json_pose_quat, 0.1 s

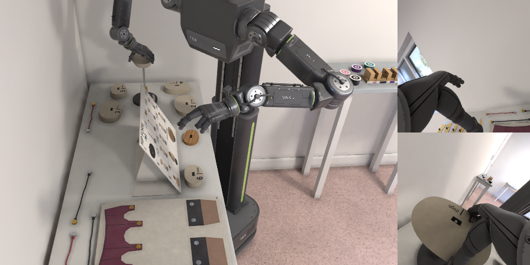R 46 -475 248, -14 -20 -97, -82 57 0, 81, tips 14 -19 99, 18 96 100, 4 90 105, -10 89 102, -24 87 86. L 471 260 442, 50 -35 -79, -81 14 -57, 81, tips 13 10 103, 20 -89 104, 5 -89 105, -8 -33 56, -18 -33 50. Base. Camera 1152 876 1124, -60 -52 -60, -68 74 4
{"right": {"position": [0.046, -0.475, 0.248], "rotation": [0.110, 0.462, -0.878, 0.056], "gripper": 0.081, "thumb": [0.014, -0.019, 0.099], "index": [0.018, 0.096, 0.100], "middle": [0.004, 0.090, 0.105], "ring": [-0.010, 0.089, 0.102], "little": [-0.024, 0.087, 0.086]}, "left": {"position": [0.471, 0.260, 0.442], "rotation": [0.096, -0.579, 0.749, -0.307], "gripper": 0.081, "thumb": [0.013, 0.010, 0.103], "index": [0.020, -0.089, 0.104], "middle": [0.005, -0.089, 0.105], "ring": [-0.008, -0.033, 0.056], "little": [-0.018, -0.033, 0.050]}, "base": [0.000, 0.000, 0.000]}

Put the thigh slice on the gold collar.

{"right": {"position": [0.047, -0.475, 0.240], "thumb": [0.009, -0.002, 0.103], "index": [0.018, 0.083, 0.104], "middle": [0.004, 0.073, 0.106], "ring": [-0.010, 0.082, 0.104], "little": [-0.024, 0.084, 0.087]}, "left": {"thumb": [0.013, 0.010, 0.104], "ring": [-0.009, -0.033, 0.055], "little": [-0.017, -0.033, 0.050]}, "base": [0.000, 0.000, 0.001]}
